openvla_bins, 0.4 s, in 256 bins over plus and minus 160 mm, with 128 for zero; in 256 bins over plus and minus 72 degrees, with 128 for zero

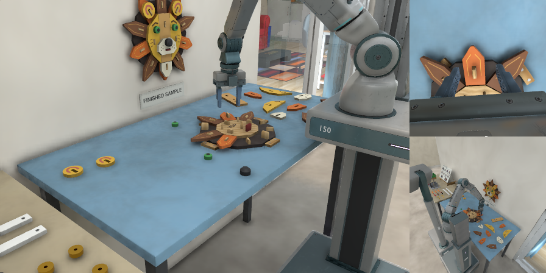R 90 -124 1343, 1 91 41, 97 -11 23, 62. Base. Camera 1302, -1 -92 -39

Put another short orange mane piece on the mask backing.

158 92 189 127 117 123 144 128 128 128
